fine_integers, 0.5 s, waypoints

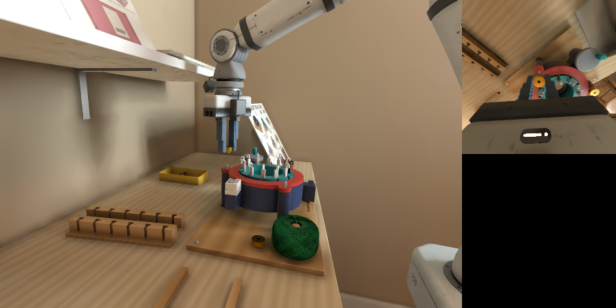R 585 -61 947, -1 0 -100, -45 -89 0, 23. Base. Camera 362 482 1060, 36 -91 -22, -93 -37 3
58462,-6125,94672,-30555,7287,85,2301,0,0,0

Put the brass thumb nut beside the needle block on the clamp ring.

58540,-6151,92388,-30549,7309,80,1,0,0,0
